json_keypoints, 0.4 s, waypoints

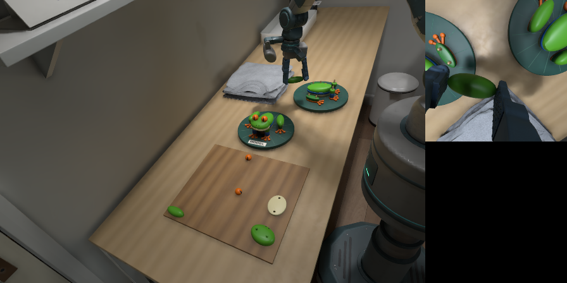R 472 -327 141, 8 5 -100, 92 39 9, 64. Base. Camera 302 673 748, 38 -65 -66, -92 -35 -18
{"arm": {"points": [462.3, -332.2, 260.2, 433.4, -343.3, 136.9, 510.5, -310.2, 144.6]}, "base": [0.0, 0.0, 0.000]}

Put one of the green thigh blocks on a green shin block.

{"arm": {"points": [401.4, -436.8, 227.4, 374.1, -444.6, 104.2, 450.1, -422.8, 111.6]}, "base": [0.0, -0.2, 0.000]}
